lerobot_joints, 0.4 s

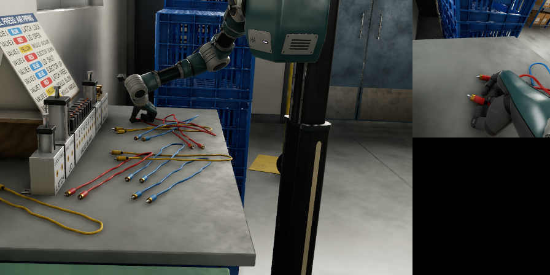R joints -10 55 -7 85 19 -96 164, 300 -598 -3, 21 -37 -91, -87 -49 -1, 12, tips 18 28 106, 17 67 108, 6 43 74, -10 40 66, -21 39 60. Torso joints 762. Base. Camera 758 1225 492, -37 -89 -28, -93 37 5
{"j1.pos": -10.4, "j2.pos": 55.3, "j3.pos": -7.3, "j4.pos": 85.0, "j5.pos": 19.3, "j6.pos": -95.6, "j7.pos": 164.2, "grip.pos": 13, "thumb_x.pos": 17.8, "thumb_y.pos": 27.6, "thumb_z.pos": 106.2, "index_x.pos": 17.3, "index_y.pos": 66.5, "index_z.pos": 107.6, "middle_x.pos": 6.0, "middle_y.pos": 43.3, "middle_z.pos": 74.3, "ring_x.pos": -10.1, "ring_y.pos": 40.4, "ring_z.pos": 66.1, "little_x.pos": -21.4, "little_y.pos": 39.2, "little_z.pos": 59.7, "t1.pos": 761.8, "forward.pos": 0.0, "left.pos": 0.0, "turn_left.pos": 0.0}

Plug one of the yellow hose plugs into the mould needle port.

{"j1.pos": -10.5, "j2.pos": 54.0, "j3.pos": -5.9, "j4.pos": 84.6, "j5.pos": 17.7, "j6.pos": -95.7, "j7.pos": 162.9, "grip.pos": 14, "thumb_x.pos": 17.9, "thumb_y.pos": 27.5, "thumb_z.pos": 106.2, "index_x.pos": 17.1, "index_y.pos": 66.6, "index_z.pos": 107.6, "middle_x.pos": 5.9, "middle_y.pos": 43.3, "middle_z.pos": 74.8, "ring_x.pos": -10.2, "ring_y.pos": 39.9, "ring_z.pos": 65.4, "little_x.pos": -20.6, "little_y.pos": 38.7, "little_z.pos": 59.8, "t1.pos": 760.9, "forward.pos": 0.1, "left.pos": 0.1, "turn_left.pos": 0.0}
